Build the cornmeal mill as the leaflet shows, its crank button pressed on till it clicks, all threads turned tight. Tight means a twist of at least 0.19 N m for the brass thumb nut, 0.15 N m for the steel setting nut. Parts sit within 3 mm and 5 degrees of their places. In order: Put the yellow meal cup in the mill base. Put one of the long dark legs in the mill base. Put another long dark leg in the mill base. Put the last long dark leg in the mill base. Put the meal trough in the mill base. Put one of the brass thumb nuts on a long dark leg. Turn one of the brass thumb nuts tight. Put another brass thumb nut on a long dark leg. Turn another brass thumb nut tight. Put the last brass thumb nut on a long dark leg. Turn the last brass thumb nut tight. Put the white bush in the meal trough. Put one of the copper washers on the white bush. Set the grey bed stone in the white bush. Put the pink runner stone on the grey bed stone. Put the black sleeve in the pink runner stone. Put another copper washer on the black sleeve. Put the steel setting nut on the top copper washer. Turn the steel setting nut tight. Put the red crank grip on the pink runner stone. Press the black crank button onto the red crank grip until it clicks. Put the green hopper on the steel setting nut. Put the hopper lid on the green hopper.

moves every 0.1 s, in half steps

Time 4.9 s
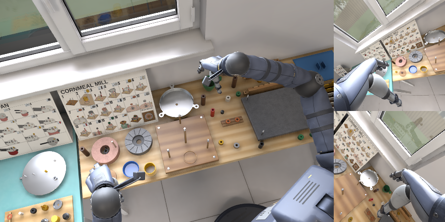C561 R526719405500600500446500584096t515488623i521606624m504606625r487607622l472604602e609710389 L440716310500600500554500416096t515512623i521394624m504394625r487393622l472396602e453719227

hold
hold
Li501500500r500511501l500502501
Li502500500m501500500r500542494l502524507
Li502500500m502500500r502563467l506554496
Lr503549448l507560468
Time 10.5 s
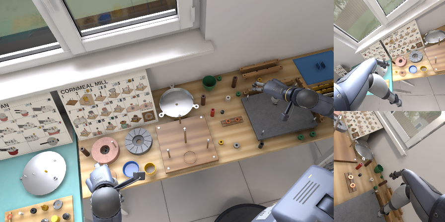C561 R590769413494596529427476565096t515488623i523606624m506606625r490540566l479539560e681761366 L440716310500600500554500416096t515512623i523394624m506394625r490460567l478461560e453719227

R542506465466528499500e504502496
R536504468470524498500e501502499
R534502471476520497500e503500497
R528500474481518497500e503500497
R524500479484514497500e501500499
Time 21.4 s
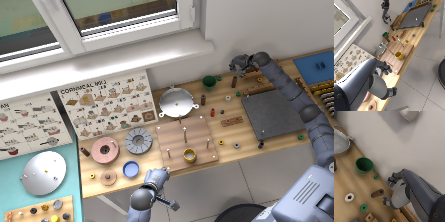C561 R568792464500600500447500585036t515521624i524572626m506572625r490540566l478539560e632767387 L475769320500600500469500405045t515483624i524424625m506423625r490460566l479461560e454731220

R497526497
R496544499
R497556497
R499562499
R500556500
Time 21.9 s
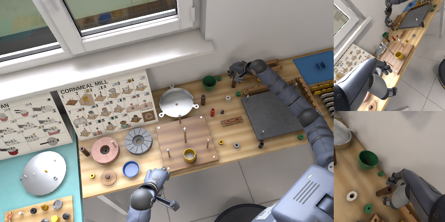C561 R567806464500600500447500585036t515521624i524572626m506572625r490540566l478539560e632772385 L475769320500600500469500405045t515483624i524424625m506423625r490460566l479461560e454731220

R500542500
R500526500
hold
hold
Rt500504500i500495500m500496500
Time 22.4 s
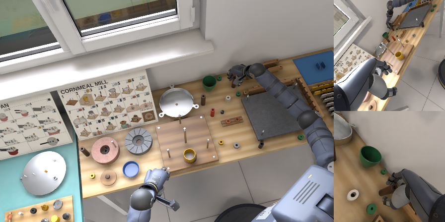C561 R567810464500600500447500585036t515521624i524572626m506572625r490540566l478539560e632775384 L475769320500600500469500405045t515483624i524424625m506423625r490460566l479461560e454731220

R501500499t500512500i500488500m500488500
Rt500506499i500497499m500497499r500500499l500500499
Rt500501500i500497500m500498500r499500500l501500500
Rt500501500i500497500m500498500
Rt501510498i499492499m500493499r500500498l500500499
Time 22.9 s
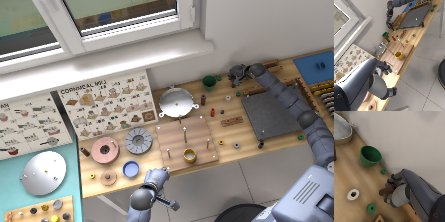C561 R567810464500600500447500585020t515528624i524563626m506564625r490540566l479539560e632775384 L475769320500600500469500405045t515483624i524424625m506423625r490460566l479461560e454731220

Rt502519494i498489496m500490496r500500497l500500497
Rt502521493i498489496m500490496
Rr500500497l501501497
Ri499489496m499490496r500500497
Rl501501498
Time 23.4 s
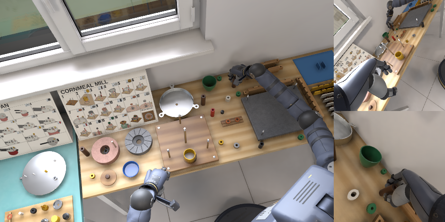C561 R567810464500600500447500585015t515531624i524561625m506562625r490540561l479540555e632775384 L475769320500600500469500405045t515483624i524424625m506423625r490460566l479461560e454731220

Rr500500497l500500498
hold
R500496500t501520493i498490497r500501497l500500498
R500486500
R498472496500498500500
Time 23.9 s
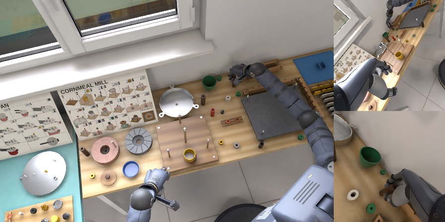C561 R567808463500600500446500584015t515531624i524561625m505562625r490541558l478540553e632774384 L475769320500600500469500405045t515483624i524424625m506423625r490460566l479461560e454731220

R493454483500492500500r500501499l500501498
R485440468500486500500
R476434449500480500500
R469432432500476500500r500501499
R464436423500474500500
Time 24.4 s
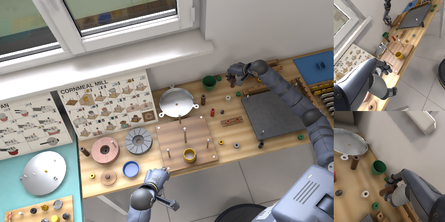C561 R561792451500600501433499574015t515531624i524560625m505562625r490542556l478541551e635772385 L475769320500600500469500405045t515483624i524424625m506423625r490460566l479461560e454731220

R461444417499474501500
R458452412499476501500
R456458411499476501500
R456466408499474501500
R455470406500474500500
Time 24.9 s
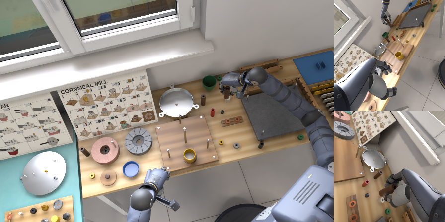C561 R550780427499600502418498557015t515531624i524560625m505562625r490542556l478541551e634772385 L475769320500600500469500405045t515483624i524424625m506423625r490460566l479461560e454731220

R456474405500474500500
R454478404499476501500e479500503
R454482404499476501500
R456486405499474501500
R454492404497474500500
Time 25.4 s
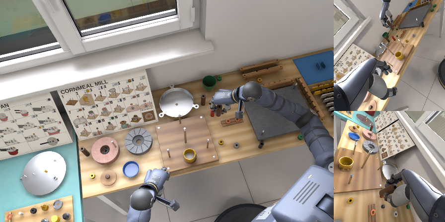C561 R537775400498600501407497535015t515531624i524560625m505562625r490542556l478541551e627773385 L475769320500600500469500405045t515483624i524424625m506423625r490460566l479461560e454732220

R454496404500476500500
R454502404500476500500
R456508408499476501500
R466510424499480501500
R477510448500486500500
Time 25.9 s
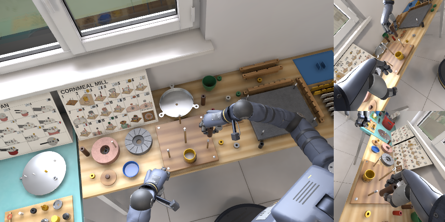C561 R526776377497600501401497516015t515531624i524560625m505562625r490542556l478541551e616776383 L475769320500600500469500405045t515483624i524424625m506423625r490460566l479461560e454732220

R488506474500492500500
R497502492
R500500500499500501500
R500500500
hold
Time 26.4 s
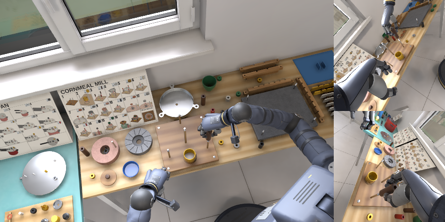C561 R525777375497600501401497513015t515531624i524560625m505562625r490542556l478541551e614776383 L475769320500600500469500405045t515483624i524424625m506423625r490460566l479461560e454732220

R500504500499500499500
R500508500497500500500
R500514500497500500500
R500520500497500500500
R500528500
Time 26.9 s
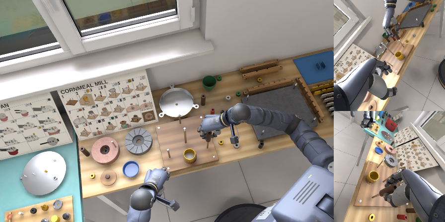C561 R525781375497600498401497513015t515531624i524560625m505562625r490542556l478541551e615778382 L475769320500600500469500405045t515483624i524424625m506423625r490460566l479461560e454732220

R500536500
R500550500
R501562499
R501566499
R500564500
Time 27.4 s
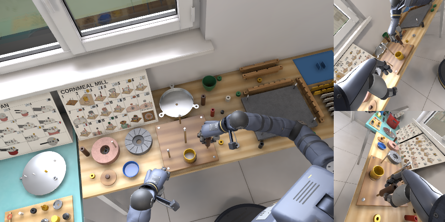C561 R525796374497600498401497513015t515531624i524560625m505562625r490542556l478541551e620785378 L475769320500600500470500405045t515483624i524424625m506423625r490460566l479461560e454732220

R500560500
R500552500
R500534500
R500516500
hold
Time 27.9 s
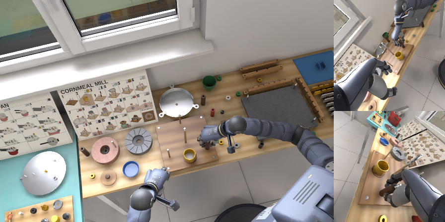C561 R525806374497600498401497513015t515531624i524560625m505562625r490542556l478541551e623789374 L475769320500600500469500405045t515483624i524424625m506423625r490460566l479461560e454732220

R501502499
Ri497489496m501490496r499501499
hold
Rt501515495i498492497m500492497
Rt500505499i500497499m499497499r501500500
R500500500t500499500i501501500m499501500
R501492501t500498500i501502500m499502500r500499500
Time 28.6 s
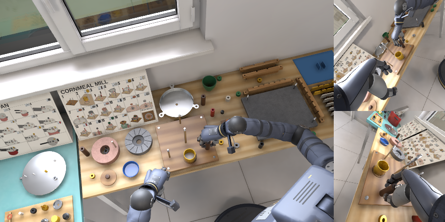C561 R525806374497600498401497513018t515529624i524562625m506563625r491543556l478542551e624789374 L475769320500600500469500405045t515483624i524424625m506423625r490460566l479461560e454732220

R501482501t500497500i500503500m500503500
R500466500t500496500i500504500m500504500
R499452499t500494500i500508500m500506500r500499502l501498502
R500438500i500507500m501505500r500499506l501498505
R500432500i499504500r500499505l500499504
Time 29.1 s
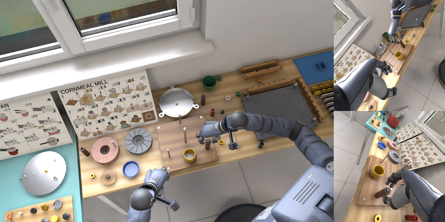C561 R525793375497600499401497514032t515523624i524571625m506570625r490541560l479539554e621785377 L475769320500600500469500405045t515483624i524424625m506423625r490460566l479461560e454732220

R500444500l500499503
R500460500m500501500r500500502l500500503
R500478500r500500502l500500503
Rr500500502l500501503
Rr500500502l501500502
Rr500500502
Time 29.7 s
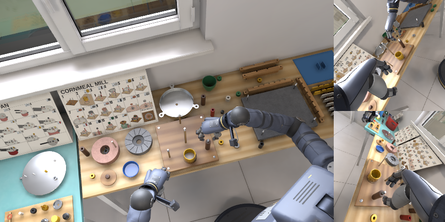C561 R525786374497600498401497513034t514522624i524571625m506571625r490541564l479539559e617781380 L475769320500600500469500405045t515483624i524424625m506423625r490460566l479461560e454732220

R500500500r500500502
R500492500e499492499 L500492500e501490499
R500478500e499478499 L500478500e501478499
R500464500e500464500 L500464500e501464499
R501454499e499456501 L501454499e500458500
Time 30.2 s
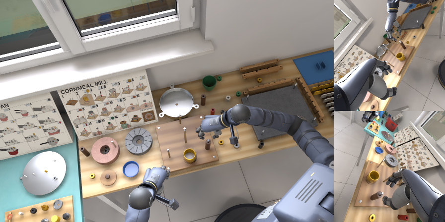C561 R525780374497600498401497513034t514522624i524571625m506571625r490541566l479539559e617777380 L475763320500600500470500405045t515483624i524424625m506423625r490460566l479461560e454727220

R501446499e495452503 L500444500e500454500
R500450500e496456502 L500450500e500458500
R500458500e499458501 L500458500e500460500
R500462500e500460500 L500464500e500462500
R500462500e500460500 L500462500e501460499
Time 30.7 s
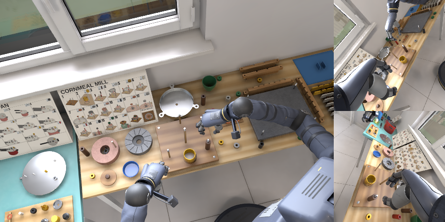C561 R525768374497600498401497513034t514522624i524571625m506571625r490541566l479539559e616765380 L475751320500600500469500405045t515483624i524424625m506423625r490460566l479461560e453716220

R500460500e499460499 L500460500e501460499
R501460501e500460500 L500460500e501460499
R500462500e500462500 L500464500e501462499
R500466500e500464500 L501464501e501464499
R500472500e503468497 L501472501e501466499
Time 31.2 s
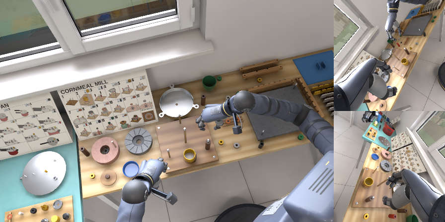C561 R525757374497600498401497513034t514522624i524571625m506571625r490541566l479539559e616754380 L475741320500600500470500405045t515483624i524424625m506423625r490460566l479461560e453705220

R500484500e504478496 L500484500e500474497
R501496499
L501500499
hold
hold
hold
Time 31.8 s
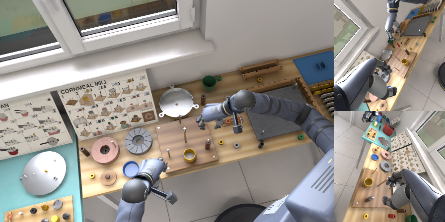C561 R525756374497600498401497513034t514522624i524571625m506571625r490541566l479539559e617751380 L475740320500600500470500405045t515483624i524424625m506423625r490460566l479461560e454701220

B500500494
B500500480
R502500501 L500500503 B500500463
R505500504 L503500505 B500500448
B500500439
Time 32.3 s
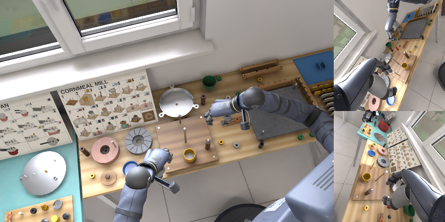C561 R536756380497600499403497523034t514522624i524571625m506571625r490541566l479539559e628751376 L481740331500600500460500408045t515483624i524424625m506423625r490460566l479461560e450701234

R503500502 B500500434
B500500436
B500500443
B500500454
B500500469
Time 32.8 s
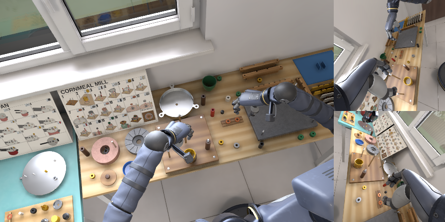C561 R563756389496600499410497544034t514522624i524571625m506571625r490541566l479539559e652751364 L499740353500600500441500419045t515483624i524424625m506423625r490460566l479461560e446701265

B501500487
R496500499 L497500497 B507500505
B521500522
B536501536
R493504510 L493504510 B548502547
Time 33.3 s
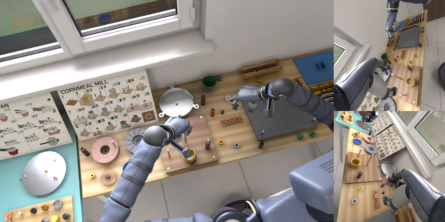C561 R557756395496600500409497541034t514522624i524571625m506571625r490541566l479539559e646752375 L494739357500600500443500418045t515483624i524424625m506423625r490460566l479461560e444701269

B554503552
B555503551
B550502546
B539501537
B525501524
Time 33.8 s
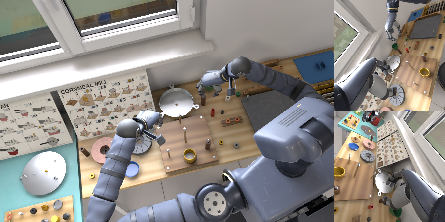C561 R525757415497600498403498524034t514522624i524571625m506571625r490541566l479539559e618751409 L469740366500600499459500409045t515483624i524424625m506423625r490460566l479461560e437702268

B510500510
R507496493 L508496496
hold
R503498500500500500500
hold
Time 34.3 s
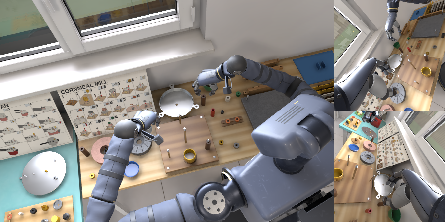C561 R523756415497600499403497523034t514522624i524571625m506571625r490541566l479539559e615751412 L469739366500600500461500408045t515483624i524424625m506423625r490460566l479461560e437701269

hold
L498500499
hold
hold
hold
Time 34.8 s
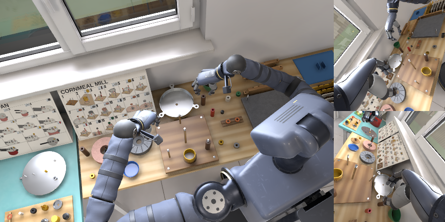C561 R522756415497600498403498523034t514522624i524571625m506571625r490541566l479539559e615751412 L468739366500600500461500408045t515483624i524424625m506423625r490460566l479461560e437701269

R501514518500498500500t501499500i500501500m500501500 L478496504500494500500t500496500i500504500m500504500
R503530537 L453494503500486500500i500501500m500501500l500500499
R505552551501496498500 L429498505500478500500t500497500i500502500m500502500
R505570561501494498500 L410506508500474500500t500498500
R506582564501494498500 L401518510500470500500t500494500i500503500m500504500r500499498l501500499
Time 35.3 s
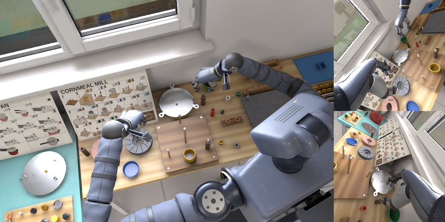C561 R523767426498600499402499519036t515521624i524572625m506572625r490541566l479539559e618753411 L453739367500600500475500403039t515479624i524426625m506425625r490460566l478461559e437702266

R505586558501494498500 L401528510500470500500t500499500i500500501m501500500r500499500l501500500
R506590549501494498500 L404536509500470500500t500496500i500503500m500502500r500500499
R505588541503494500500 L408542507500470503500t500502500i500501500m500501500r500500501
R502574524503496500500 L411546507500470503500t500502500m500501500
R502554511 L414548506500470500500i500499500r500500501
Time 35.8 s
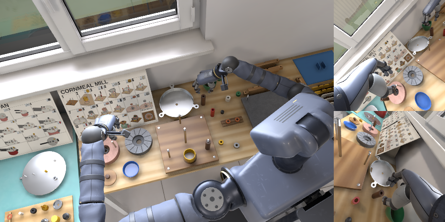C561 R524790438500600500401500514036t515521624i524572625m506572625r490541566l479539559e620758407 L427750370501600500503500400034t515477624i524429625m506428625r490460566l479461559e437704267

R499530504500498500500 L414552506502470501500
L415556508500470503500
R500498500 L418558507500470503500
Re503500500 L420560508502470501500e492500531
L423562508500470500500
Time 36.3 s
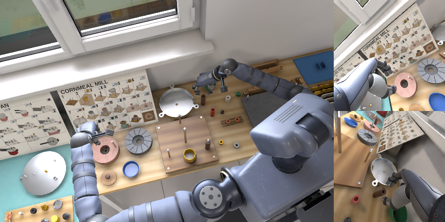C561 R524794439500600500401500513036t515521624i524572625m506572625r490541566l479539559e620759407 L404765372501600500531500405036t515478624i524428625m506428625r490460566l479461559e435705274

L423564508500470503500
L425570507500470503500
R500500500 L427570509502470501500
L430572508500470500500
L434570506500470500500
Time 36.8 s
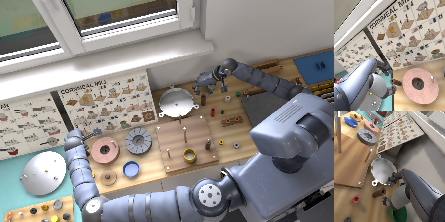C561 R524794439500600500401500513036t515521624i524572625m506572625r490541566l479539559e620759407 L383784373501600500557499418036t515478624i524428625m506428625r490460566l479461559e434710288

L446558506500476503500
L464544506500484503500
L482522504502490501500
hold
hold
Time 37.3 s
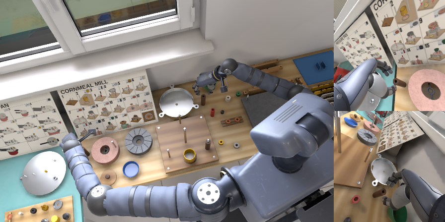C561 R524794439500600500401500513036t515521624i524572625m506572625r490541566l479539559e620759407 L375794374501600500567500426036t515478624i524428625m506428625r490460566l479461559e434715296

hold
L502512501
L502526501
L503540500
L500550500499500502500e504518525
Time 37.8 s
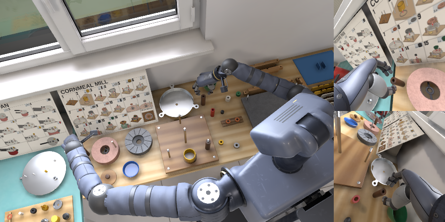C561 R524794439500600500401500513036t515521624i524572625m506572625r490541566l479539559e620759407 L375799374500600500567500426036t515478624i524428625m506428625r490460566l479461559e434717298

L500556500
L500550500
L501538498
L500520500
L498508499
